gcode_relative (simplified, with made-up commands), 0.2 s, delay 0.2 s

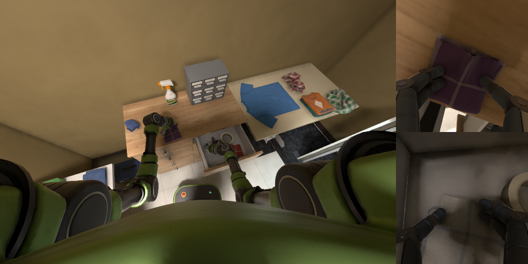R 491 -145 22, 63 2 -77, 15 -98 10, 55, tips 0 -36 145, 12 36 146, -12 36 146. L 540 157 180, 0 1 -100, 58 -82 0, 60, tips 0 39 146, 12 -38 147, -12 -38 146. Base. Camera 95 -5 1015, 45 -4 -89, -8 -100 0

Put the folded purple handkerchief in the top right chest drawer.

T1 G91 G1 X4.0 Y1.0 Z-0.1 A0.1 B-1.2 C0.2 S55.6
T2 G91 G1 X-10.4 Y-7.9 Z0.3 A-0.1 B0.0 C0.8 S59.9
